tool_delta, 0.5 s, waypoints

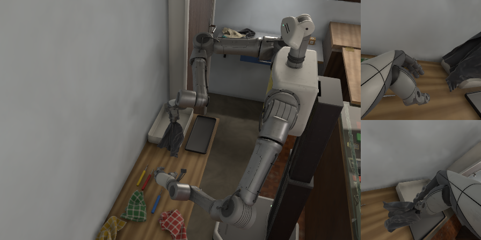R -25 1073 1230, 0 100 0, -40 0 92, 0, tips 18 44 134, 26 54 136, 4 48 133, -11 50 131. L -46 1279 1059, 23 58 78, 96 0 -28, 50, tips 13 -17 134, 25 -84 135, 6 -84 135, -11 -85 131. Base. Camera 1371, 1 66 75, 100 -1 0

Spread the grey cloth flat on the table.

R492498499500500481501t503532484i494480491m501494496r500501501 L500500500500500500501t500500500i500500500m500499500r500500500 B500500500
